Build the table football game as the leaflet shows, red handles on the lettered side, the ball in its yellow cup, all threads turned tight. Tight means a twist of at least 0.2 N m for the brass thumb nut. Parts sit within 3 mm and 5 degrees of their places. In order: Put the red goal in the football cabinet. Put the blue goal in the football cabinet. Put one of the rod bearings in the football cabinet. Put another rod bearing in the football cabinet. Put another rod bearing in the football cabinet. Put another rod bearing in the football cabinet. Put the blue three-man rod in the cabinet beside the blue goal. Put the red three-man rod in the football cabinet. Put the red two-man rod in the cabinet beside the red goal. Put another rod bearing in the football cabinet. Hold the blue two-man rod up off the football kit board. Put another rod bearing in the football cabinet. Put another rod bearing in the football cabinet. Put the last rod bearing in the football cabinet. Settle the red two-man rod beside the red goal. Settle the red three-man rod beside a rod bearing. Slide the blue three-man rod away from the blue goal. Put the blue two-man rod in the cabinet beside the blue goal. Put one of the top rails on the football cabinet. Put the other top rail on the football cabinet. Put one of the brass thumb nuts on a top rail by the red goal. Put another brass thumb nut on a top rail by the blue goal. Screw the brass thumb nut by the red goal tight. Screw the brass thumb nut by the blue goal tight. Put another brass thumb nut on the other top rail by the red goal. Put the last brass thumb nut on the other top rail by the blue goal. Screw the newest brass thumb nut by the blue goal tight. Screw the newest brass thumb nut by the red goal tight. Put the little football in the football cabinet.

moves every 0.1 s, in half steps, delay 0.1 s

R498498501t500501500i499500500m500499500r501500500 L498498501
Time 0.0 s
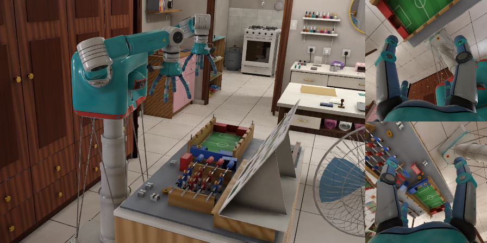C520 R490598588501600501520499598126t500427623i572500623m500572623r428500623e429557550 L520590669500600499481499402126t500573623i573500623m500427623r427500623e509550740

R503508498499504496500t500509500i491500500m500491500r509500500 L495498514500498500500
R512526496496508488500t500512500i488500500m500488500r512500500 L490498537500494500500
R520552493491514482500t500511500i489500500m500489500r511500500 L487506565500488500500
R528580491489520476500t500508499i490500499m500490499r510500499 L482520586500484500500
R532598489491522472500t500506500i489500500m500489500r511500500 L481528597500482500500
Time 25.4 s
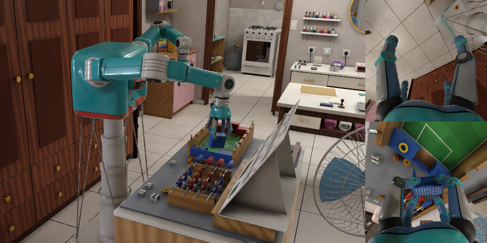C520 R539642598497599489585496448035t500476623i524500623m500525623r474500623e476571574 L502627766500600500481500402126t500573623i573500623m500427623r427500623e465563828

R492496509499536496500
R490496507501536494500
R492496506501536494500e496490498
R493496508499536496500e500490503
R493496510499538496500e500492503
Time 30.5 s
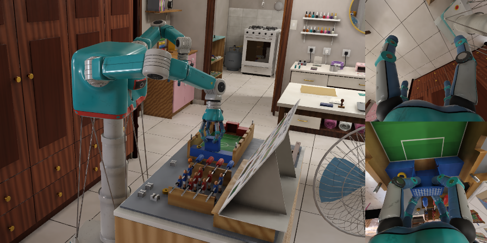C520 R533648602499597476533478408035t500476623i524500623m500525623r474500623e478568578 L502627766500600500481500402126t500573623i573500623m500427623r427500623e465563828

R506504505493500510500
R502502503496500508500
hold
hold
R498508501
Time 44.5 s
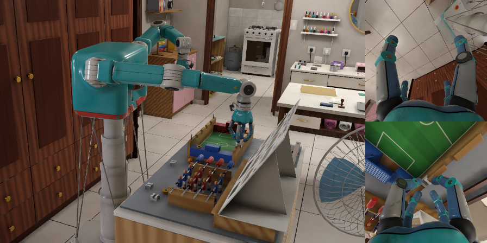C520 R563644608499600499592501461027t500480623i523500623m500520623r478500623e491584604 L502627766500600500481500402126t500573623i573500623m500427623r427500623e465563828

R499434498
R498444501502500499500
R497460500
hold
hold
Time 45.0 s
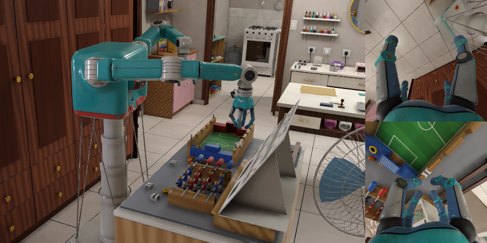C520 R563632608500600500592500460027t500480623i521500623m500520623r479500623e491578603 L502627766500600500481500402126t500573623i573500623m500427623r427500623e465563828

hold
hold
R498496501 B499500499
B495500493
B486500480
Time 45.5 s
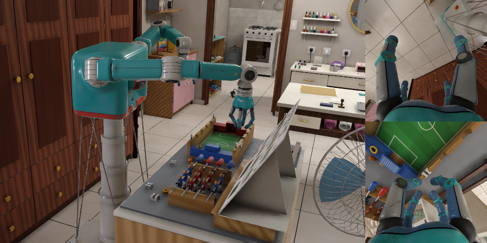C520 R563633608500600500592501460027t500480623i521500623m500520623r479500623e490577603 L502627766500600500481500402126t500573623i573500623m500427623r427500623e465563828

R494496499 B475501465
B465500453
R492494499 L494496499 B457499442
R496496501 B452499428
R498496497 L502498499 B447499416
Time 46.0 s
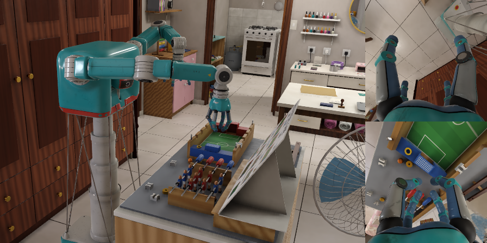C520 R534632596500600500586500449027t500480623i521500623m500520623r479500623e466577600 L494627761500600500468500405126t500573623i573500623m500427623r427500623e466563827

R498498497 B445499408
B445498404
Re498494501 L500498500 B447496403
R500498500 L502498499500502500500 B452495407
L502498499 B459494414
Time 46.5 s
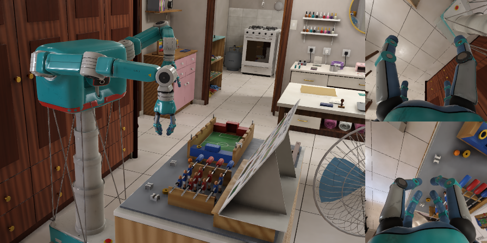C520 R482632582500600500571500430027t500480623i521500623m500520623r479500623e417577602 L482627751500600500447500415126t500573623i573500623m500427623r427500623e470563822

B467493424
R503500500 B476491438
L501500502 B487490451
R503500500
R505500496 L502498496500498500500
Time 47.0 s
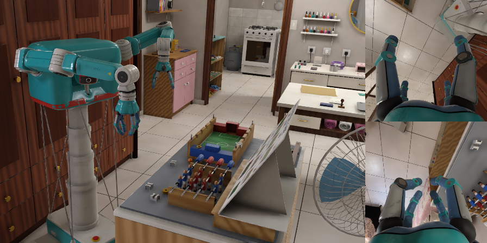C520 R450632576500600500560500420027t500480623i521500623m500520623r479500623e387577607 L477627743500600500434500425126t500573623i573500623m500427623r427500623e475563816

L500498500
R502494509 L497496510
hold
hold
hold
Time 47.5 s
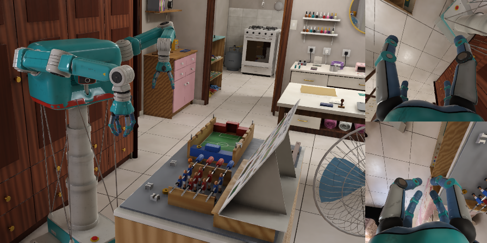C520 R448632575500600500558500418027t500480623i521500623m500520623r479500623e384577607 L477627742500600500433500426126t500573623i573500623m500427623r427500623e477563813

hold
hold
hold
B503500497
B510500487
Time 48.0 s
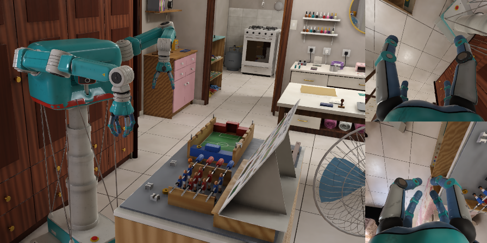C520 R448633574500600501558500418027t500480623i521500623m500520623r479500623e383577607 L477627741500600500433500426126t500573623i573500623m500427623r427500623e478563813

B523499473
R500502493 L502498493 B534499464
R503508490 B542500461
B549500447
R497494502 L500498503 B554498439
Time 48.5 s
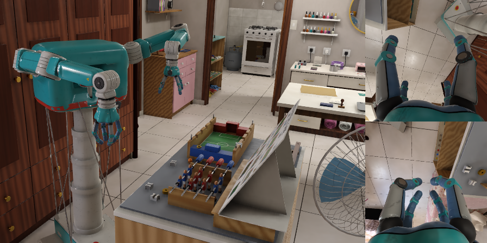C520 R436633553500600500545500411027t500480623i521500623m500520623r479500623e378577597 L490627713500600500422500437126t500573623i573500623m500427623r427500623e498563789

B557495435
R497502492 B557494433
B555493440
B551491456
R500496503 B546489467
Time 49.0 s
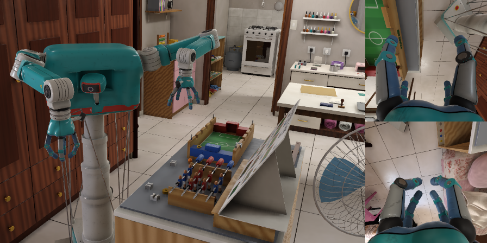C520 R406633518500600501517501402027t500480623i521500623m500520623r479500623e363577577 L505627656500600500408500462126t500573623i573500623m500427623r427500623e534563727

B539488477
R501498502 L500498503 B529487488
R502496506 B517486502
hold
hold
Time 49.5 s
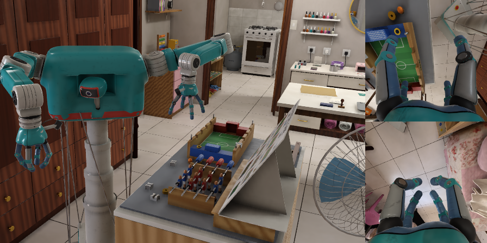C520 R394633504500600501506501400027t500480623i521500623m500520623r479500623e356577567 L507627630500600501404500472126t500573623i573500623m500427623r427500623e546563691

hold
R498500497 L499498498
hold
hold
hold
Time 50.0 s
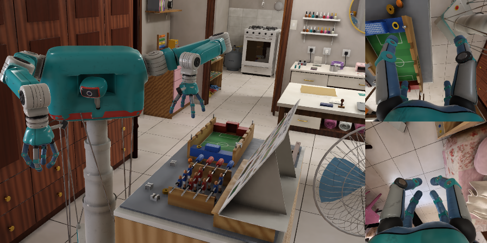C520 R398633504500600501509501400027t500480623i521500623m500520623r479500623e359577565 L508627633500600500405500470126t500573623i573500623m500427623r427500623e544563695

hold
hold
hold
R500496503 L495496494t500493500i493500500m500507500r507500500 B500500500
L491496482t500488500i488500500m500512500r512500500
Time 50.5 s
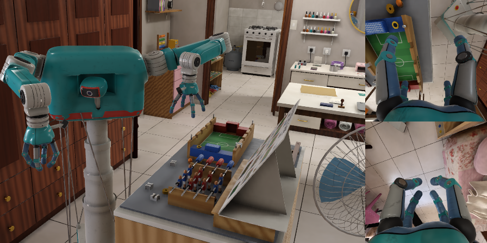C520 R398633504500600501509501400027t500480623i521500623m500520623r479500623e359577565 L508627633500600500405500470126t500573623i573500623m500427623r427500623e544563695

L490496473t500489500i488500500m500512500r512500500
L490498473t500491500i489500500m500511500r511500500
L486502468500498500500t500494500i489500500m500511500r511500500
L483508460t500495500i489500500m500511500r511500500
L481512454t500495500i489500500m500511500r511500500
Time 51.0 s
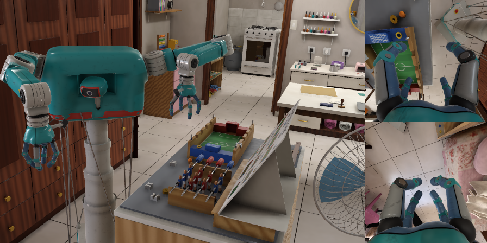C520 R398633504500600500509500400027t500480623i521500623m500520623r479500623e359577565 L505627625500600500405500469098t500557624i554500624m500446624r446500624e546564685

L482512453t500494500i489500500m500511500r511500500
L482512453499498498500t500492500i489500500m500511500r511500500
L482512456t500492500i488500500m500512500r512500500
L481512454t500491500i488500500m500512500r512500500
L481512454t500492500i488500500m500512500r512500500
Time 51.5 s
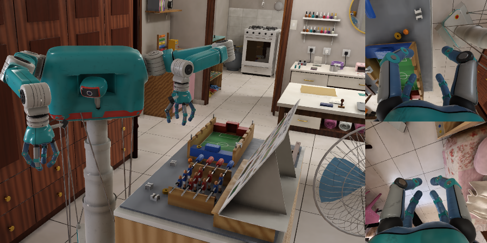C520 R398633504500600500509500400027t500480623i521500623m500520623r479500623e359577565 L500631612500600500405500468072t500547624i539500624m500461624r461500624e546568669

L481514454498498501500t500489500i487500500m500513500r513500500
L482512456t500488500i488500500m500512500r512500500
L482512456t500487499i494500499m500506499r506500499e484504452
L481512454499498498500t500487499i495500499m500505499r505500499e483506450
L481512454t500496499i493500498m500507498r507500498
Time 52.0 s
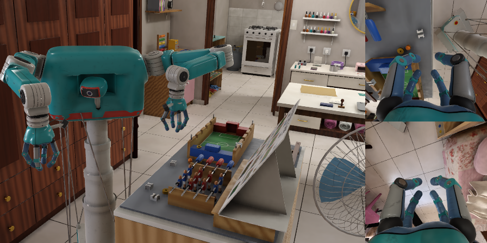C520 R398633504500600500509500400027t500480623i521500623m500520623r479500623e359577565 L495636599500600500406500467041t500530623i524500623m500476623r476500623e543571655

L482512456t500490496i481500492m500519492r519500492
L484514455t500497500i499500500m500501500r501500500
L481514452500498500500t500491497i491500496m500509496r509500496
L473520435t500502502i509500504m500491504r491500504
L467528417t500501502
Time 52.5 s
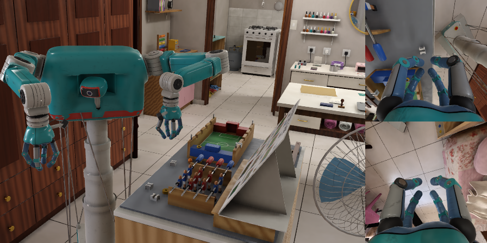C520 R398633504500600500509500400027t500480623i521500623m500520623r479500623e359577565 L490640585500600500406500466020t500519621i513500620m500487620r487500620e537575641

L464532409500498500500
L464532409
L464532409497498500500
L464532409497496500500i501500500m500499500r499500500
L465530414
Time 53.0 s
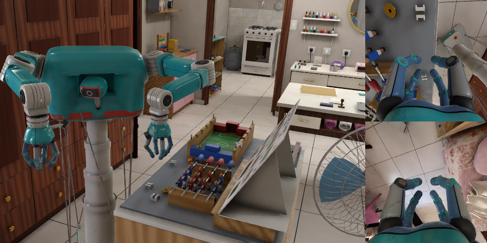C520 R398633504500600500509500400027t500480623i521500623m500520623r479500623e359577565 L480649561500600501407500464030t500522623i521500623m500479623r479500623e522584622

L468528421497496500500
L478520444497486500500
L486514468497474500500
L494510485499468498500
L498508494499464498500
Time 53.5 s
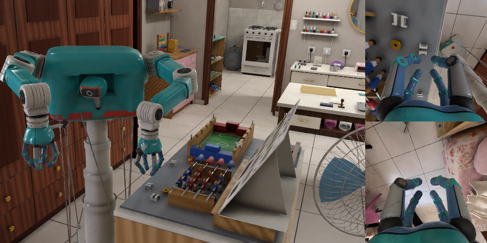C520 R398633504500600500509500400027t500480623i521500623m500520623r479500623e359577565 L474656545500600500413500451030t500522623i521500623m500479623r479500623e504590611

L499506498499464498500
L499506498498464501500
L497506500498464501500
L498504501500464500500
L500504503500464500500
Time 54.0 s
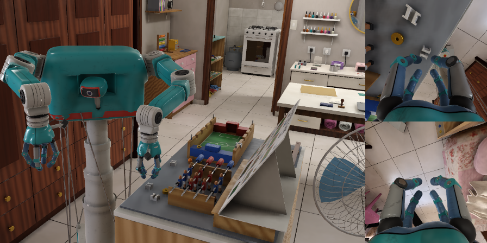C520 R398633504500600501509501400027t500480623i521500623m500520623r479500623e359577565 L473659544500600500434500425030t500522623i521500623m500479623r479500623e502592610

L500506503500464500500
L501506502499464498500
L500502500499468498500
L498500501500482500500
hold
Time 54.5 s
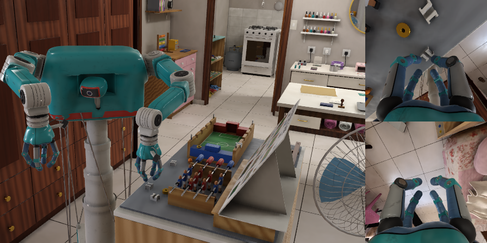C520 R398633504500600501509501400027t500480623i521500623m500520623r479500623e359577565 L474660544500600500460500408030t500522623i521500623m500479623r479500623e501593610

hold
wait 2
L503508490
L506518481499498498500
L502528486
L501528494
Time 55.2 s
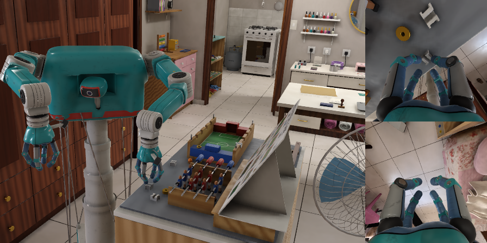C520 R398633504500600501509500400027t500480623i521500623m500520623r479500623e359577565 L474663542500600500461500408030t500522623i521500623m500479623r479500623e498595609

L501516502
hold
hold
L498498501t500495500i496500500m500504500r504500500
Lt500494500i495500500m500505500r505500500
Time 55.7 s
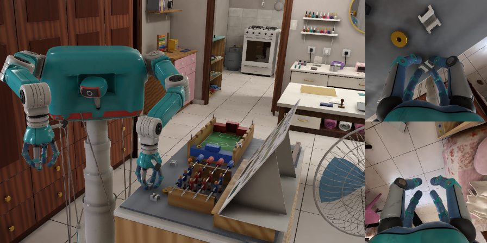C520 R398633504500600501509501400027t500480623i521500623m500520623r479500623e359577565 L474667541501600500462500408030t500522623i521500623m500479623r479500623e496597608

Lt500494500i495500500m500505500r505500500
Lt500494500i495500500m500505500r505500500
Lt500494500i495500500m500505500r505500500
Lt500494500i495500500m500505500r505500500
Lt500500499i499500500m500501500r505500500
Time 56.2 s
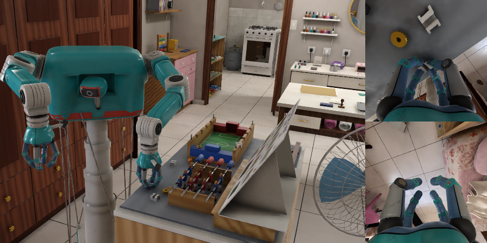C520 R398633504500600501509501400027t500480623i521500623m500520623r479500623e359577565 L474667541501600500462500408016t500514624i515500624m500484624r485500623e496597608

Lt500496498i496500498m500505498r504500498
Lt500493496i492500496m500509495r507500496
hold
L500494503m500508496
L500476503
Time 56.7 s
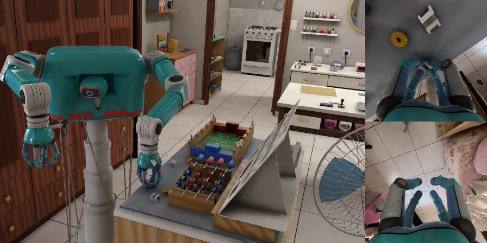C520 R398633504500600501509501400027t500480623i521500623m500520623r479500623e359577565 L474667541501600500462500408015t500513624i514500623m500485623r487500623e496597608

L500456500m500507497
L500446500
L500444503
L500440503
L500440503
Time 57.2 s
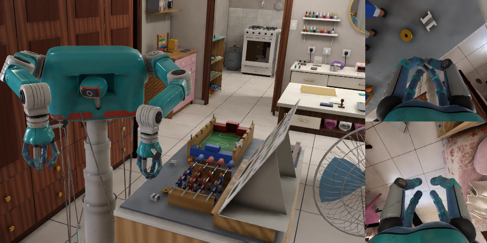C520 R398633504500600501509501400027t500480623i521500623m500520623r479500623e359577565 L474656541501600500462500408015t500513624i514500623m500485623r487500623e498592608

L502442506
L508444511
L522450523500496500500
L539458538498492501500
L561472557497492500500
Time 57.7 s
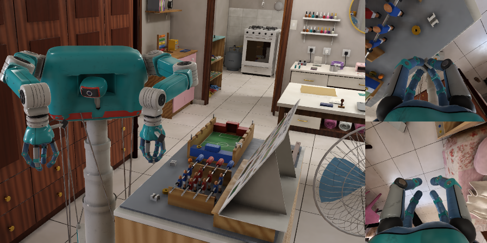C520 R398633504500600501509501400027t500480623i521500623m500520623r479500623e359577565 L478642544501600499463500407015t500513624i514500623m500485623r487500623e504583611

L577488572498490497500e591478561
L581494577498488497500e587480569
L581494577497488500500e581486574
L581496577497488500500e574486582
L581496577496488498500
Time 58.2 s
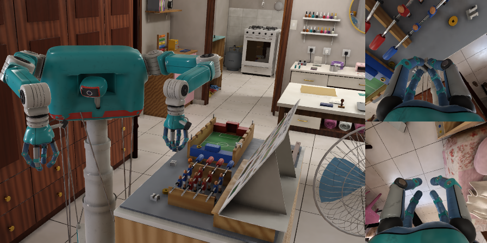C520 R398633504500600501509501400027t500480623i521500623m500520623r479500623e359577565 L498639563502600496473497404015t500513624i514500623m500485623r487500623e527578627

L582496579498488497500
L581496577497488500500
L579496575497488500500
L581498577496488498500
L581498577496488498500
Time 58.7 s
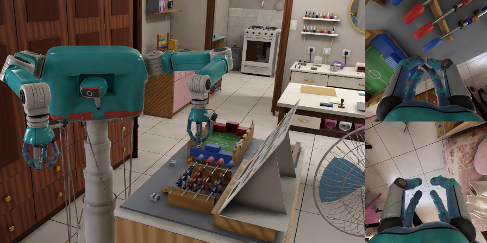C520 R398633504500600501509501400027t500480623i521500623m500520623r479500623e359577565 L521639583505600493484494401015t500513624i514500623m500485623r487500623e542574651

L581498577499488498500
L581498577497488500500
L579498575496488498500
L579498575496488498500
L581500577496488498500
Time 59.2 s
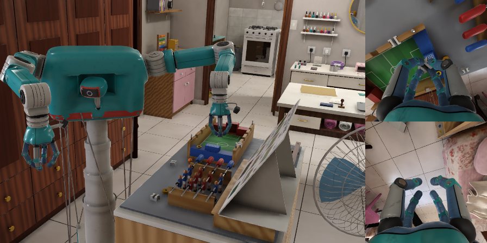C520 R398633504500600501509501400027t500480623i521500623m500520623r479500623e359577565 L543639603507599490495490401015t500513624i514500623m500485623r487500623e548571677

L581500577496488498500
L578500574496490498500i492501496m501507497r506501497
L569500565497496500500
L555502553499504498500
L532506533500518497500
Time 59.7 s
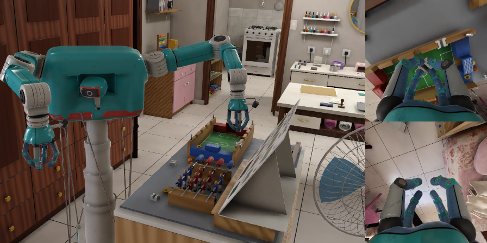C520 R398633504500600501509501400027t500480623i521500623m500520623r479500623e359577565 L564640622509599487502487401015t500513624i514500623m500485623r487500623e545567696

L518510517502530496500i493501497m501507497r506501497
L508510507504536495500i493501497m501507497r506501497
L502510503504538495500i493501496m501507497r506501497
L498510501504538495500i493501496m501506497r506501497
L498508501502534496500i493501496m501506497r506501497
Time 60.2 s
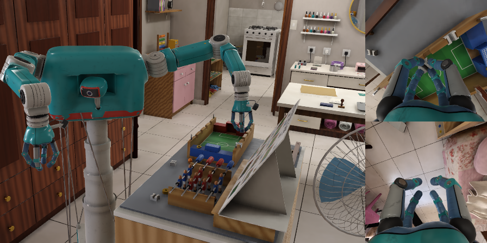C520 R398633504500600501509501400027t500480623i521500623m500520623r479500623e359577565 L567643625509599487473490404015t500513624i514500623m500485623r487500623e545567699

L498502501500520497500i493501497m501506497r506501497
L500498503i493501497m501507497r506501497
Li493501497m501507497r506501497
Li492501497m501507497r506501497
L500500500i492501497m501506497r506501497
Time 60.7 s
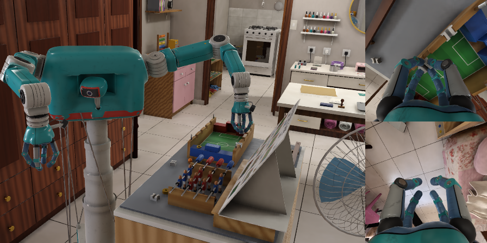C520 R398633504500600501509500400027t500480623i521500623m500520623r479500623e359577565 L567644625510599486461491408015t500513624i514500623m500485623r487500623e545567699

L501506492i493501497m501506498r506501498
L502512483i493501497m501506498r506501498
L502516483499500498500i493501497m501506498r506501497
L502516489i493501497m501507497r506501497
L504508499i493501497m501507497r506501497
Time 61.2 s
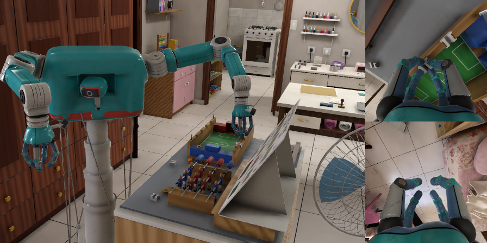C520 R398633504500600501509501400027t500480623i521500623m500520623r479500623e359577565 L568648621510598486461491408015t500513624i514500623m500485623r487500623e546569696

L505500504i493501496m501507497r506501497
L504498502506498505500i493501496m501507497r506501497
L503498498513498510500i493501496m501507497r506501497e506504468
L504502495517500512500i493501497m501507497r506501497
L501504494517502512500i493501497m501507497r506501497
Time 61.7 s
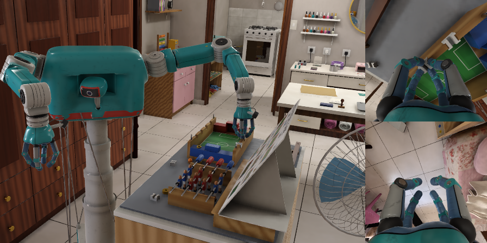C520 R398633504500600500509500400027t500480623i521500623m500520623r479500623e359577565 L569649621505600492462495408015t500513624i514500623m500485623r487500623e547570692

L502504499510500507500i493501497m501507497r506502497
L500502500504500502500i493502497m501506497r506502497
Li493502497m501506497r506502497
Li493502497m501507497r506502497
Li493501497m501507497r506501497
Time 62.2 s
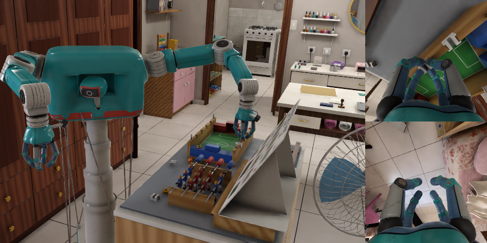C520 R398633504500600500509500400027t500480623i521500623m500520623r479500623e359577565 L569649621500600499462499408015t500513623i514500623m500485623r487500623e548572687

L501500502i493501497m501507497r506501497
L501498502t500495498i495501498m501505498r505501498
Lt500498499i498500499m500502499r502500499
Lt500501500i501500500m500499500r499500500
Lt500502500i502500500m500498500r498500500
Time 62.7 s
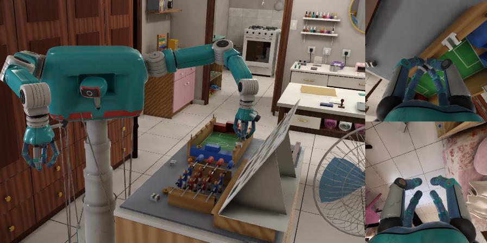C520 R398633504500600501509501400027t500480623i521500623m500520623r479500623e359577565 L569649621500600499462499408016t500513624i514500623m500485623r486500623e548572687

Lt500503500i503500500m500497500r497500500
Lt500505500i504500500m500496500r496500500
Lt500507500i505500500m500495500r495500500
Lt500507500i503500500
Lr498500500
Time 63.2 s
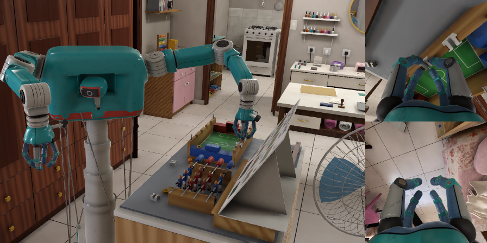C520 R398633504500600501509501400027t500480623i521500623m500520623r479500623e359577565 L569649621501600499462499408026t500519623i519500623m500480623r481500623e548572687

Lm500499500
L498494501t500503499i502500500m500498500r498500500
L498478501m500497500
L494462499t500500499m500499500
L473460490500496500500t500498500
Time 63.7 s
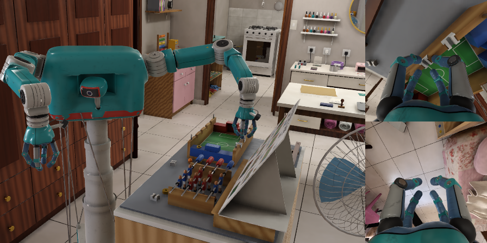C520 R398633504500600501509501400027t500480623i521500623m500520623r479500623e359577565 L569647621501600499462499408034t500524622i521500623m500477623r479500623e548571687

L448470481500492500500t500498501m500501500
L424482472500490500500
L409490466500488500500
L402494463500486500500
L402494463500486500500
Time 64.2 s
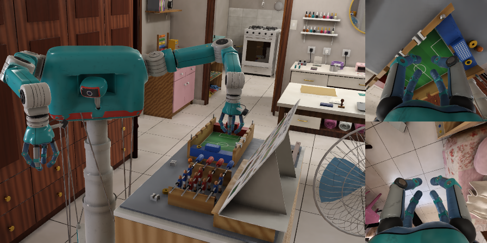C520 R398633504500600501509501400027t500480623i521500623m500520623r479500623e359577565 L551641614501600499470499405031t500522623i522500623m500478623r478500623e547570685

L402496463501486502500
L404498462501486502500
L403498461500486500500e496504438
L401498462500486500500e492502433
L402498463500486500500
